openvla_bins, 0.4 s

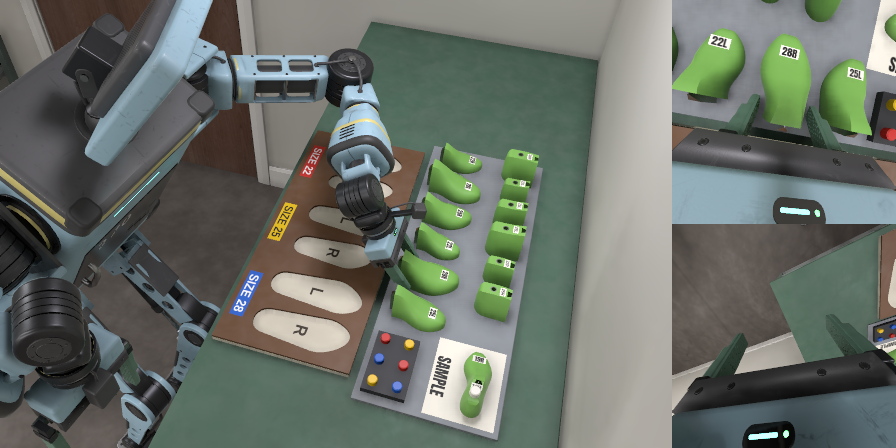R -300 241 859, 0 67 74, 47 -66 59, 110. L 144 92 1349, 48 69 54, -30 71 -64, 65. Base. Camera 1099, 0 -67 -74

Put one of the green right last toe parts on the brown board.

128 128 128 128 128 128 255 128 128 128 128 128 128 93 128 128 128
